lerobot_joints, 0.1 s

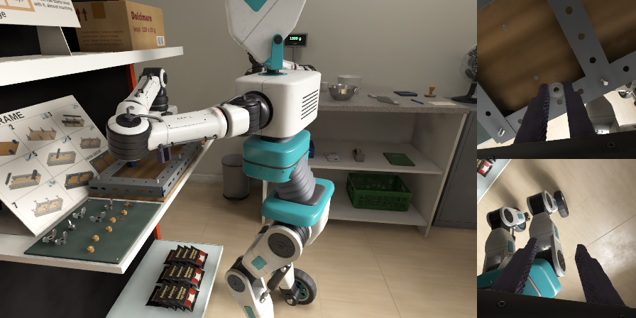R joints 99 81 -73 131 -53 110 -91, 231 -294 107, -26 14 -96, -49 -87 0, 56. L joints 91 71 -70 130 103 -106 62, 327 290 69, 0 1 -100, 3 -100 -1, 21. Torso joints 316. Base. Camera -322 892 435, 47 -79 -40, -86 -51 -1
{"right_j1.pos": 99.3, "right_j2.pos": 81.3, "right_j3.pos": -72.5, "right_j4.pos": 131.1, "right_j5.pos": -52.6, "right_j6.pos": 110.3, "right_j7.pos": -91.2, "right_grip.pos": 44, "left_j1.pos": 91.0, "left_j2.pos": 71.3, "left_j3.pos": -70.4, "left_j4.pos": 129.6, "left_j5.pos": 103.4, "left_j6.pos": -105.7, "left_j7.pos": 61.9, "left_grip.pos": 17, "t1.pos": 316.5, "forward.pos": 0.0, "left.pos": 0.0, "turn_left.pos": 0.0}

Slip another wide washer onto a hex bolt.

{"right_j1.pos": 99.3, "right_j2.pos": 81.3, "right_j3.pos": -72.5, "right_j4.pos": 131.1, "right_j5.pos": -52.6, "right_j6.pos": 110.3, "right_j7.pos": -91.2, "right_grip.pos": 44, "left_j1.pos": 92.3, "left_j2.pos": 60.9, "left_j3.pos": -71.9, "left_j4.pos": 127.7, "left_j5.pos": 103.7, "left_j6.pos": -105.1, "left_j7.pos": 70.6, "left_grip.pos": 0, "t1.pos": 316.3, "forward.pos": 0.0, "left.pos": 0.0, "turn_left.pos": 0.0}
